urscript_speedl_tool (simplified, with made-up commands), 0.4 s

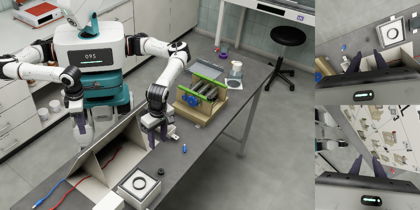R -308 911 887, 0 100 -1, 17 -1 -99, 40. L 1 942 833, 0 100 1, -76 0 -65, 48. Base. Camera 1122, 0 66 75, 100 0 0

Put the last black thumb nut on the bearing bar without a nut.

right: speedl(in_tool([0.000, 0.000, 0.000, 0.00, 0.00, 0.00]), a=5)
right: rq_move(176)
left: speedl(in_tool([0.049, 0.014, 0.129, -0.02, 0.01, -0.41]), a=5)
left: rq_move(159)
set_base([0.000, 0.000, 0.000])
